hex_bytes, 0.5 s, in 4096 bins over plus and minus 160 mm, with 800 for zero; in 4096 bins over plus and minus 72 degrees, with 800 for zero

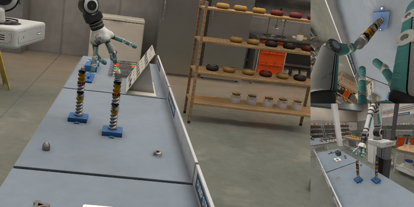R -150 343 1959, 45 88 16, -53 12 84, 50, tips 0 -33 146, 108 -35 133, 19 27 147, -20 27 147, -113 -36 129. Base. Camera 677, 3 25 97, 99 -13 0

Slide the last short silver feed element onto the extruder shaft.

7CC6EC8178407BE7D5AE7800800800800800800800800800800800800800800800800800800
